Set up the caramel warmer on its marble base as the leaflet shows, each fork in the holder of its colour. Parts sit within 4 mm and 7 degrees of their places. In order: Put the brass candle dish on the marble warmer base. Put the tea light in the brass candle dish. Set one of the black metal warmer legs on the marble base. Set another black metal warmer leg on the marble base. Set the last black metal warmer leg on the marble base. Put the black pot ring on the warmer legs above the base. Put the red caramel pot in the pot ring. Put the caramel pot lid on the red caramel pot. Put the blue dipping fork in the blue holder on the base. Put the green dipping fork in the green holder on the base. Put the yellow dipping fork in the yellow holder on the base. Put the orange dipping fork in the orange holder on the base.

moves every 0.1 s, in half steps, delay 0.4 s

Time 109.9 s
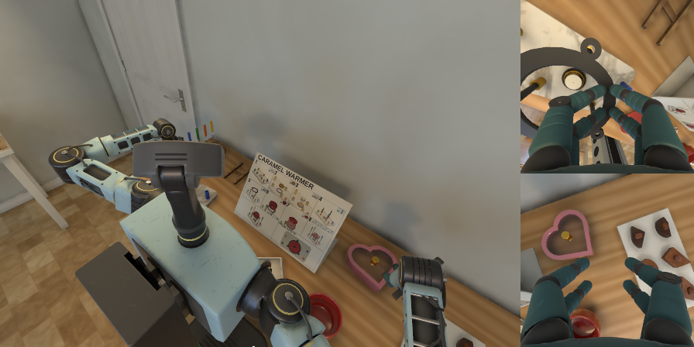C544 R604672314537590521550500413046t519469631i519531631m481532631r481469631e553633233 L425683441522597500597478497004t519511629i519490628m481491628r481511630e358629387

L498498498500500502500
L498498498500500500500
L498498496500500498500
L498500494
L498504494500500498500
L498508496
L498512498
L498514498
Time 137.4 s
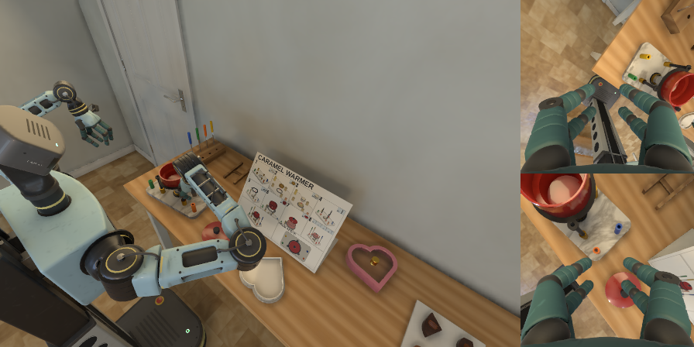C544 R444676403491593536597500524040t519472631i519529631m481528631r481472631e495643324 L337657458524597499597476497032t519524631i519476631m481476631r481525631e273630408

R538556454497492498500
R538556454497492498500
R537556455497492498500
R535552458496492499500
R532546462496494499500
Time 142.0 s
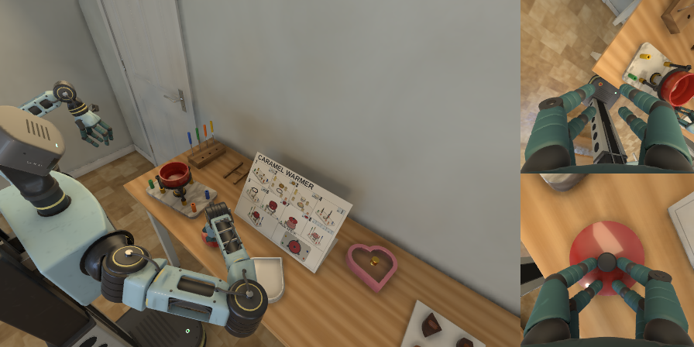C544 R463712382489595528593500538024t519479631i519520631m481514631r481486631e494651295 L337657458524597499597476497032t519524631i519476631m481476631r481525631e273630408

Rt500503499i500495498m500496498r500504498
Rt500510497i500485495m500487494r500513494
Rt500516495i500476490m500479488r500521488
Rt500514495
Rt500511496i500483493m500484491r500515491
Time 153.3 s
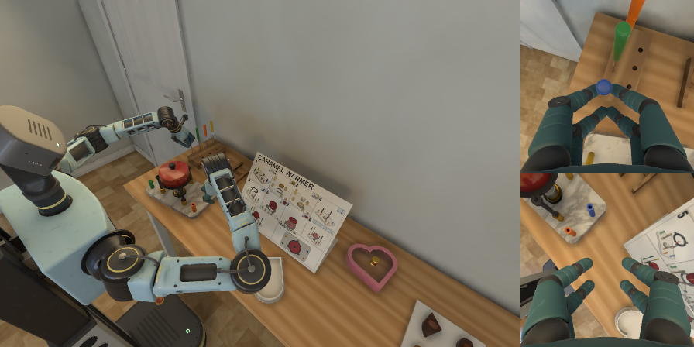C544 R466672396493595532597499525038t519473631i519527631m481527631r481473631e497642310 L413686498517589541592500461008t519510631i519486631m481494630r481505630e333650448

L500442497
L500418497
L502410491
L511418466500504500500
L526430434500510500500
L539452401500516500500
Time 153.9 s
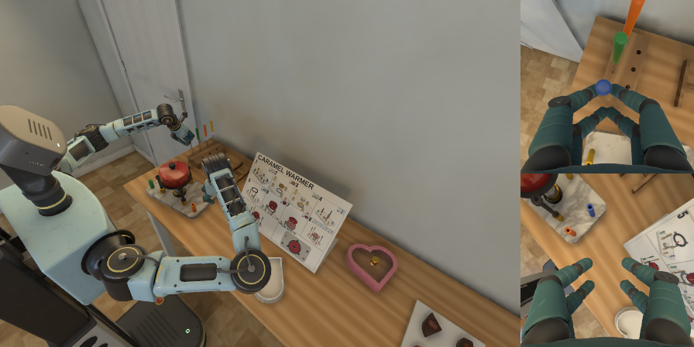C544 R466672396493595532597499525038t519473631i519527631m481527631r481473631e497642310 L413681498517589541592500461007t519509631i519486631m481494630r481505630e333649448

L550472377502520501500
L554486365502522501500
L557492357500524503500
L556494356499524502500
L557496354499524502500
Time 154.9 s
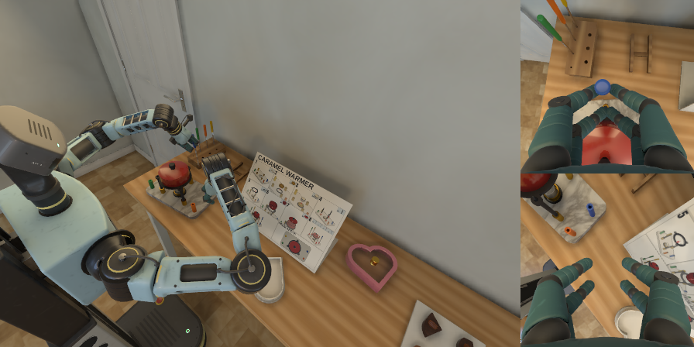C544 R466672396493595532597499525038t519473631i519527631m481527631r481473631e497642311 L429666461525589538582502443007t519509631i519486631m481494630r481505630e343644448

L534522407499514502500e548498484
L520524442e533508487
L509516469498504499500e519508492
L501506488
L498500496498502499500
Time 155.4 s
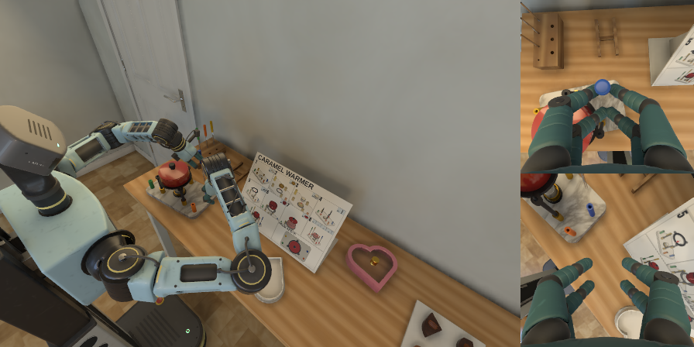C544 R466672396493594532597499525038t519473631i519527631m481527631r481473631e497642310 L441667433529589534572503431007t519509631i519486631m481494630r481505630e358641445

hold
hold
L497500500
L497502500502500501500
L496506499
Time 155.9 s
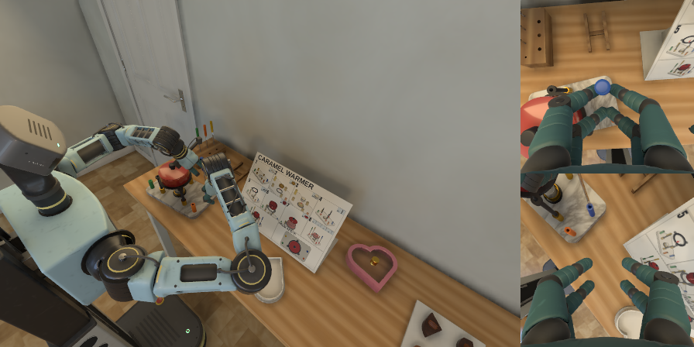C544 R466672396493594532597499525038t519473631i519527631m481527631r481473631e497642310 L442669429530589533571502429007t519509631i519486631m481494630r481505630e360642444

L496510499
L496512499
L496514499
L496514499
L497514498
L498514499t500490496i500519492
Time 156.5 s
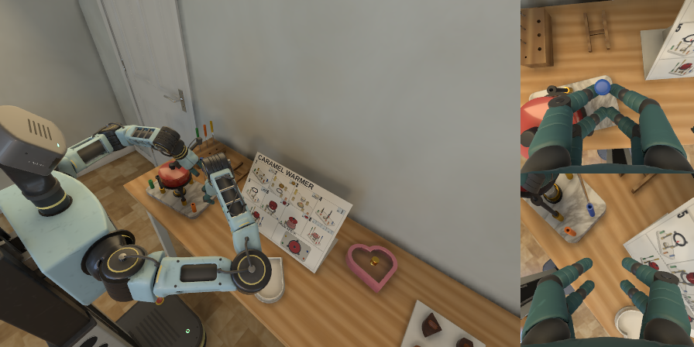C544 R466672396493594532597499525038t519473631i519527631m481527631r481473631e497642310 L442670429530590533571503429007t519509631i519486631m481494630r481505630e360643444

L498514499
L497514500
L496514499
L496514499
L498514499
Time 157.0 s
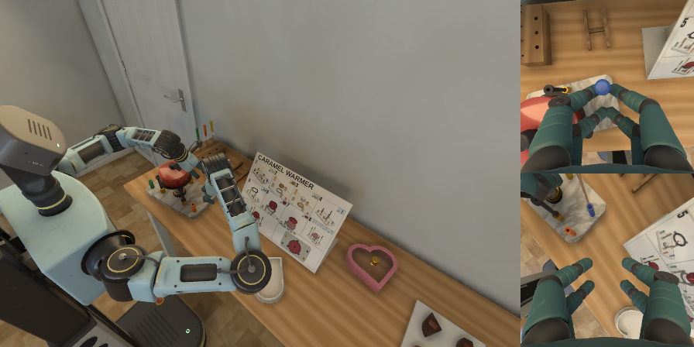C544 R466672396493594532597499525038t519473631i519527631m481527631r481473631e497642310 L442673429530590533570503429007t519509631i519486631m481494630r481505630e360644444

L498514499
L500514497
L500514497
L500514497
L500514497
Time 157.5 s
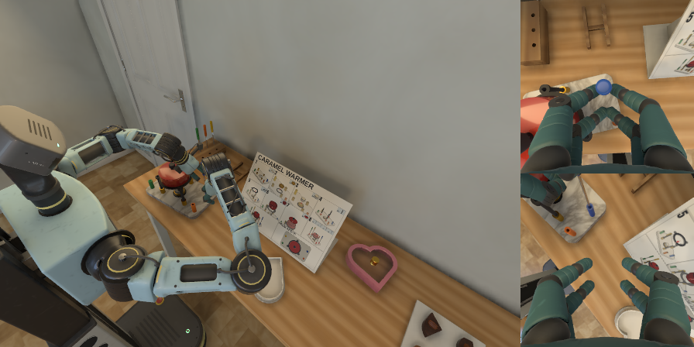C544 R466672396493594532597499525038t519473631i519527631m481527631r481473631e497642310 L442676429530590533570503429007t519510631i519486631m481494630r481505630e359645444

L500514497
L500516497
L500516497
L498514496
L498514496
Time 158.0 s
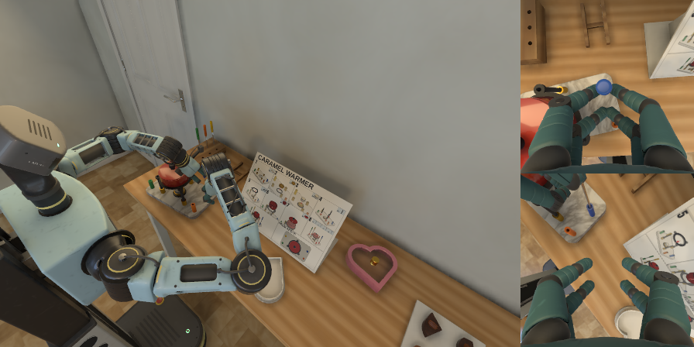C544 R466672396493594532597499525038t519473631i519527631m481527631r481473631e497642310 L442679429530590533571503429007t519510631i519486631m481494630r481505630e359646444

L498514499
hold
hold
hold
Lt500491497i500515494m500511495r500489495
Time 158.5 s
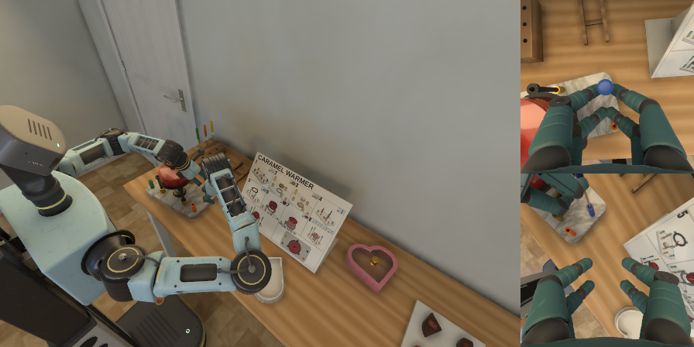C544 R466672396493594532597499525038t519473631i519527631m481527631r481473631e497642310 L443682428530590533571503429007t519510631i519486631m481494630r481505630e359648444

Lt500497499i500506498m500504498r500496498
Lt500501500i500499500m500499500r500501500
Lt500503500i500497500m500497500r500503500
Lt500505500i500495500m500495500r500505500
Lt500511499i500489499m500488500r500513500
Lt500509499i500491499m500488500
Lt500505500i500498500m500491501
Lr500505500
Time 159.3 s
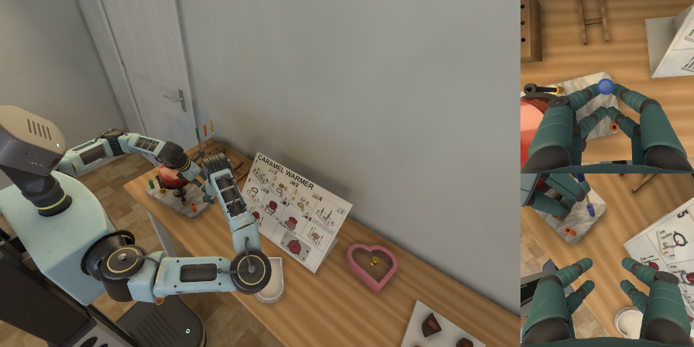C544 R466672396493594532597499525038t519473631i519527631m481527631r481473631e497642310 L443683428530589533570503429011t519512632i519484631m481492630r481507631e359648444

hold
Lm500499500
Lm500499500
hold
hold
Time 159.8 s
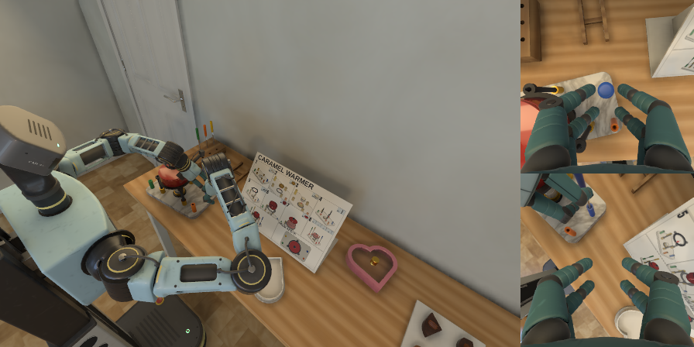C544 R466672396493594532597499525038t519473631i519527631m481527631r481473631e497642310 L443683428530590533570503429027t519521631i519478631m481480631r481520631e359648444

hold
hold
L496500499
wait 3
L498466499m500499500r500501501
L497432500
L496398502r500501500
L491386508e505430504
L475400536e477432510
L455424569500498500500e444454520
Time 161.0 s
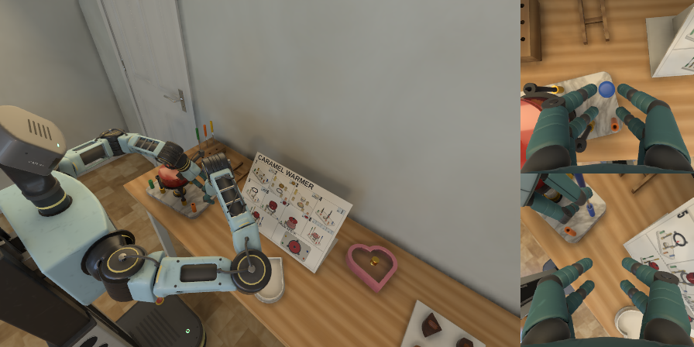C544 R466672396493594532597499525038t519473631i519527631m481527631r481473631e497642310 L442683428530590533571503429026t519521632i519479631m481479631r481521631e359648444

L435452597500496500500
L425470614498494499500
L425482624498492499500
L428490626
L435494629500494500500
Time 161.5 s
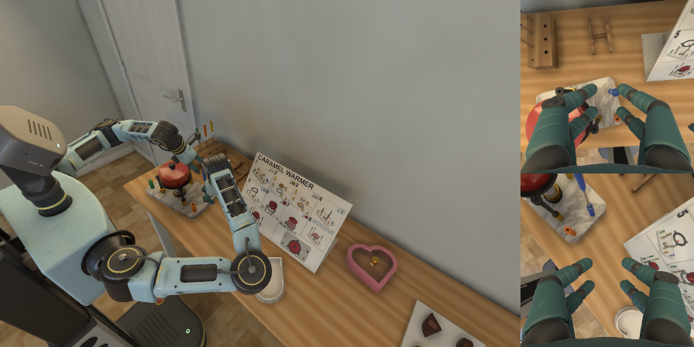C544 R466672396493594532597499525038t519473631i519527631m481527631r481473631e497642310 L440664433530589533571503429026t519521632i519479631m481478631r481522631e357637445

L446502632500494500500
L456508635500492500500
L466516638500492500500
L478522640500492500500
L488528640500494500500
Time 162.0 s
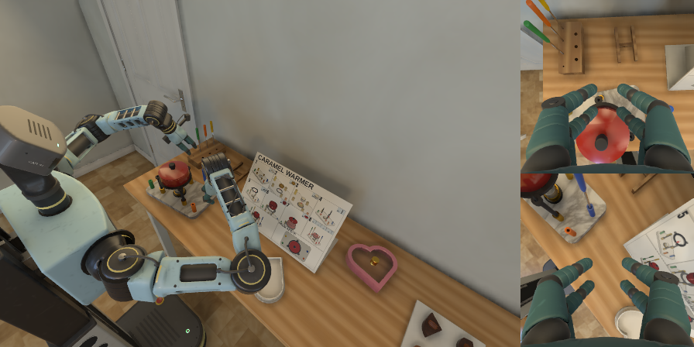C544 R466672396493594532597499525038t519473631i519527631m481527631r481473631e497642310 L426660457529590533573501432026t519521632i519479631m481478631r481522631e339637449

L495530640500494500500
L500532637501494498500
L501530622501494498500
L500526601
L500516566503496500500
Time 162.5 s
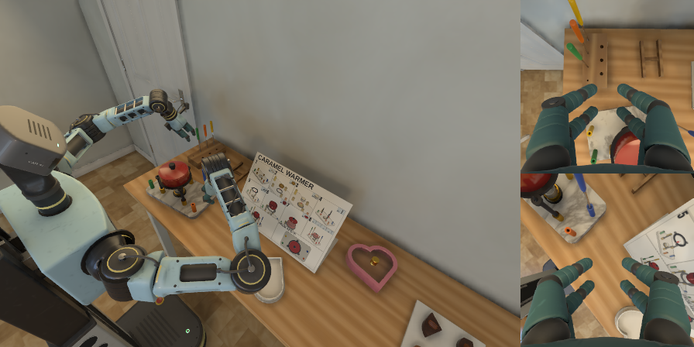C544 R466672396493594532597499525038t519473631i519527631m481527631r481473631e497642310 L420663484527590533576501435026t519521632i519479631m481478631r481522631e335638449

L500508533
hold
hold
hold
hold
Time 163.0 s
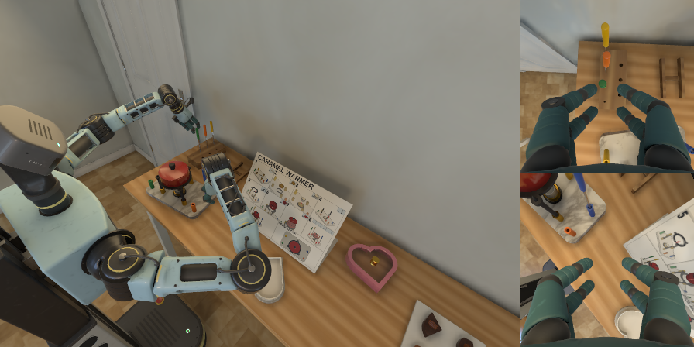C544 R466672396493595532597499525038t519473631i519527631m481527631r481473631e497642310 L420669508526591533578500438026t519521632i519479631m481478631r481522631e344638448

hold
hold
L500498497
L501498496
hold
L500498497
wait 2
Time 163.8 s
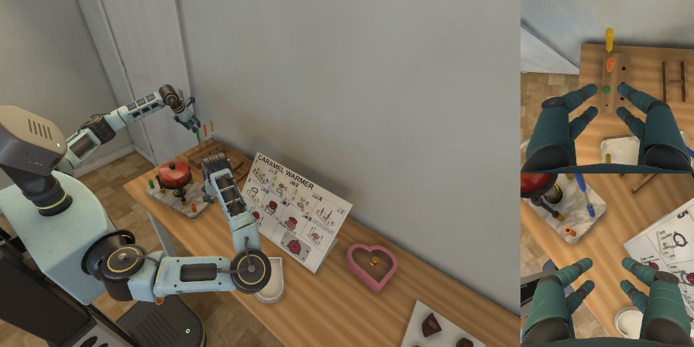C544 R466672396493595532597499525038t519473631i519527631m481527631r481473631e497642310 L420669509526590534579501438026t519521632i519479631m481478631r481522631e344638448

L497518498
L494538498
L494552498
L496554499498500499500
L497552498
L497550498
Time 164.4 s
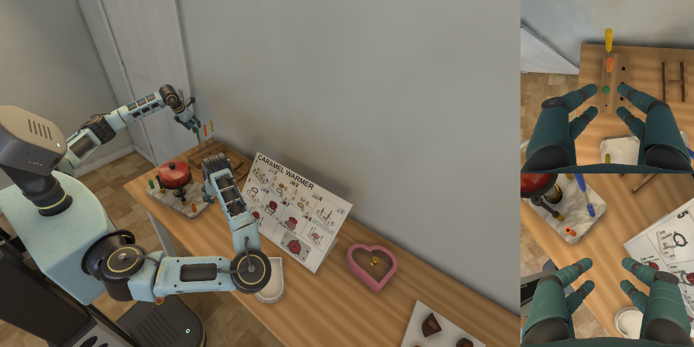C544 R466672396493594532597499525038t519473631i519527631m481527631r481473631e497642310 L420670509526590534579500438026t519521632i519479631m481478631r481522631e344638448

L497548498
L498544499
L498530499
hold
hold
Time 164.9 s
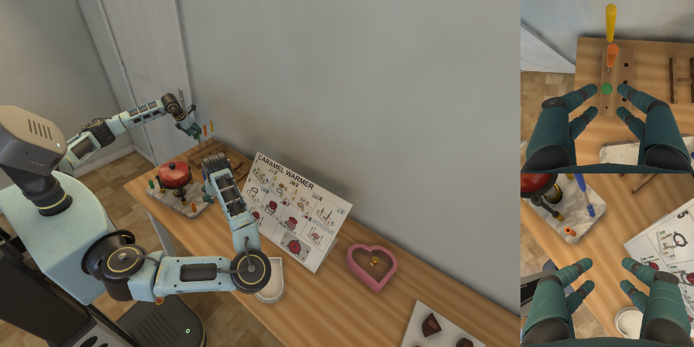C544 R466672396493595532597499525038t519473631i519527631m481527631r481473631e497642310 L420680509526590534579500439026t519521632i519479631m481478631r481522631e342643448

L498500496
hold
hold
Lt500494500i500505500m500505500r500495500
L498500496
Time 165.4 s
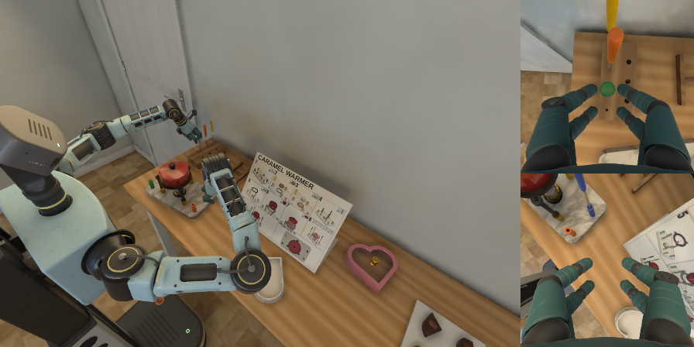C544 R466672396493595532597499525038t519473631i519527631m481527631r481473631e497642310 L420686509526590534579500438026t519521632i519479631m481478631r481522631e342645448

L498500496502498501500t500494500i500505500m500505500
Lt500494500i500505500m500506500r500495500
L500498497t500494500i500505500m500505500r500495500
L500498497500500500500t500494500i500505500m500505500
Lt499499499i500501500m500506500r500495500
Lm500505500r500495500
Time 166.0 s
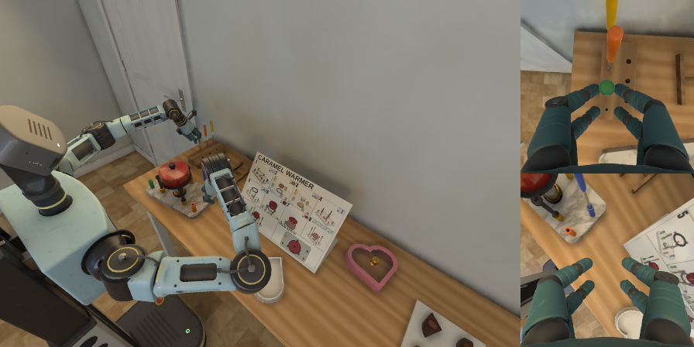C544 R466672396493595532597499525038t519473631i519527631m481527631r481473631e497642310 L420686509526590534579500439016t519516632i519483631m481483631r481518631e341646448

Lm500506500r500495500
Li500501499m500506500r500495500
Lr500495500
Li500503499m500501499r500499500
Lt500495498i500509497m500507496r500494497
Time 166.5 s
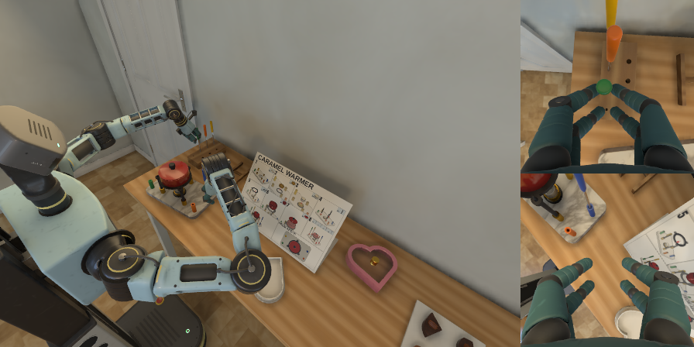C544 R466672396493594532597499525038t519473631i519527631m481527631r481473631e497642310 L420686509526590534579500439011t518512631i519485632m481491631r481511631e342646448

Lt500491496i500515494m500513493r500488493
Lt500489496i500517493m500516492r500485492
Lt500489496m500515492
L498494499
L498470499
L498444499
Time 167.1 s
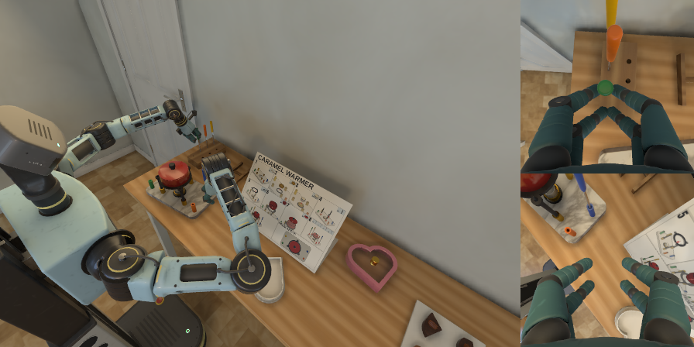C544 R466672396493595532597499525038t519473631i519527631m481527631r481473631e497642310 L420686509526590534579500439009t518512631i519487631m481495631r481507631e342646448

L498420496
L495410491500502500500
L476416472500512500500
L456430449500526500500
L436454425500538500500
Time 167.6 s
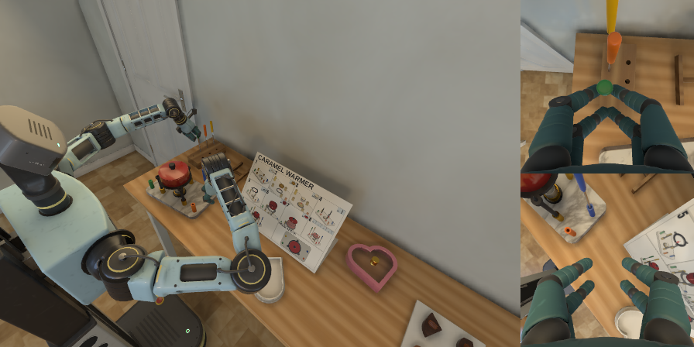C544 R466672396493595532597499525038t519473631i519527631m481527631r481473631e497642310 L420681509526590534579500439008t518511631i519487631m481495630r481506630e342643448

R497498498 L423474407500546500500
L414488398500550500500
L414494393500552500500
L414494393500554500500
L413496390499554502500
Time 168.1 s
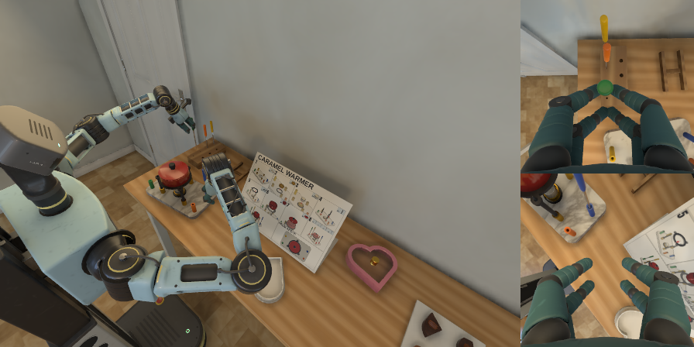C544 R466672396493594532597499525038t519473631i519527631m481527631r481473631e497642310 L415668503530590531572500431007t518511631i519487631m481495630r481506630e334640449

L412496392499554502500
L412496392499554502500
L412498392499554502500
L415496391499556502500
L415496391499556502500
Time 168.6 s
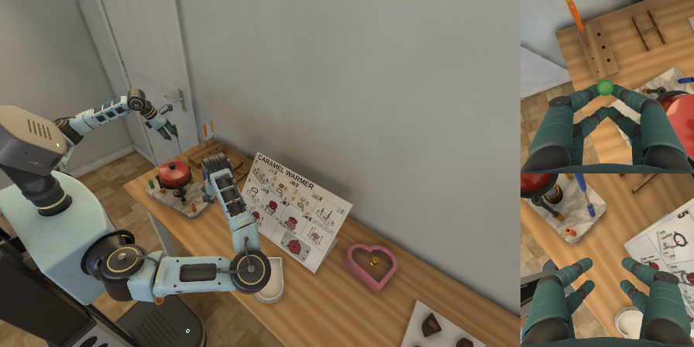C544 R466672396493594532597499525038t519473631i519527631m481527631r481473631e497642310 L399666483539590521545502411007t518511631i519487631m481495630r481506630e310641444

L418498394499554502500
L429512409499546502500
L445524427497536500500
L465524453497522500500
hold
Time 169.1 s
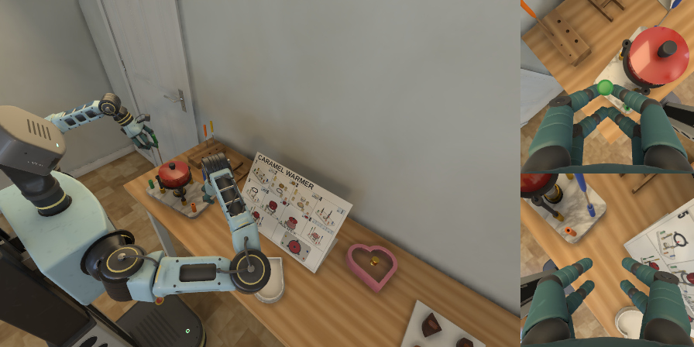C544 R466672396493595532597499525038t519473631i519527631m481527631r481473631e497642310 L380665460544590505506503400007t518511631i519487631m481495630r481506630e286637429

L493506489
hold
hold
hold
hold
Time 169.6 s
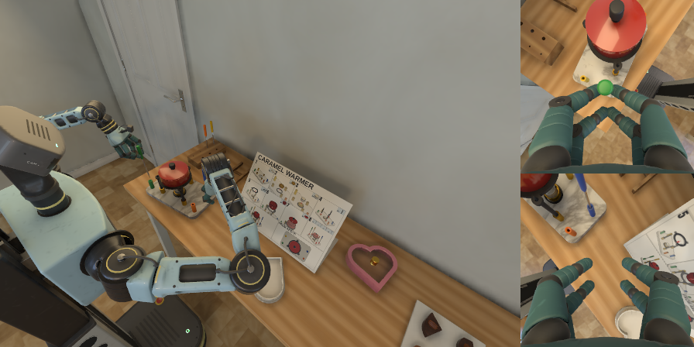C544 R466672396493595532597499525038t519473631i519527631m481527631r481473631e497642311 L372668449544590497487503401007t518511631i519487631m481495630r481506630e279634420

hold
L500500497
L500502497500502500500
L501506496
L500510497
L500514497
L498514496
L498514496
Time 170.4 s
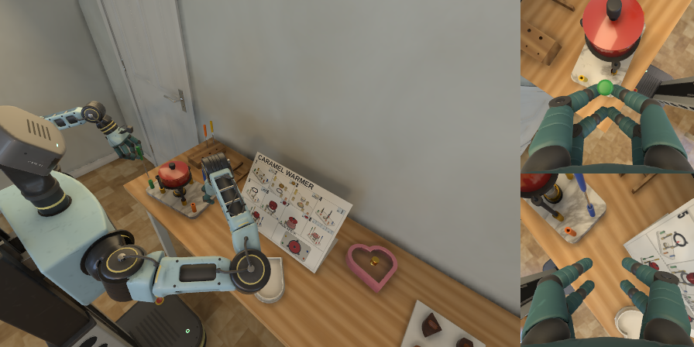C544 R466672396493595532597499525038t519473631i519527631m481527631r481473631e497642311 L372669448544590496486502401007t518511631i519487631m481495630r481506630e279634420

L500514497
L500514497
L500514497
L500514497
L500514497
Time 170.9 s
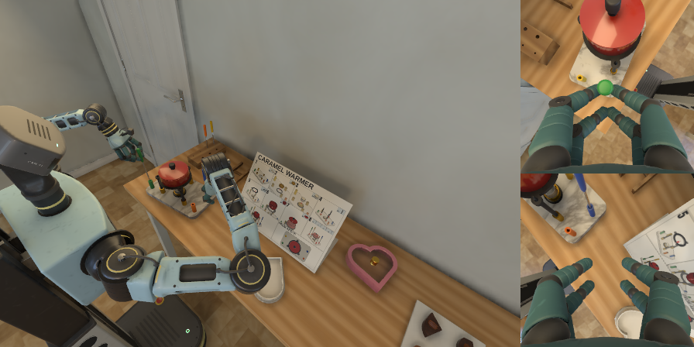C544 R466672396493595532597499525038t519473631i519527631m481527631r481473631e497642311 L372671448544590495486502401007t518511631i519487631m481495630r481506630e279634419

L500514497
L498514499
L500514500
L500514500
L500514500
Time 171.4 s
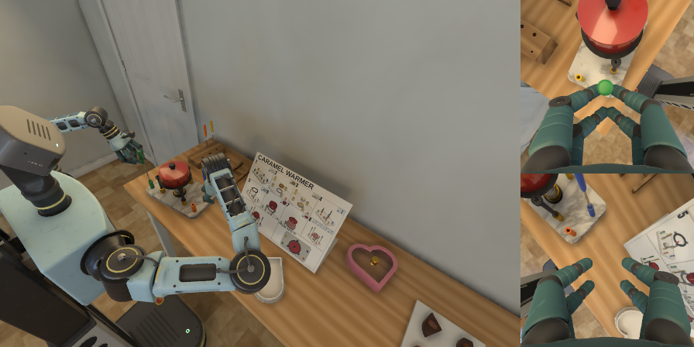C544 R466672396493595532597499525038t519473631i519527631m481527631r481473631e497642311 L372675448544590495486502401007t518511631i519487631m481495630r481506630e278633419

L499514502
L499514502
L499514502
L500514500
L500514500
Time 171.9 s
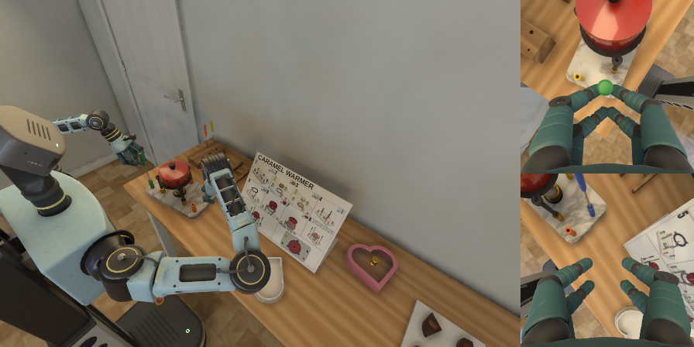C544 R466672396493595532597499525038t519473631i519527631m481527631r481473631e497642311 L372678448544590495486502401007t518511631i519487631m481495630r481506630e278633419

L500514500
L500514500
L498512499
L500508497
hold
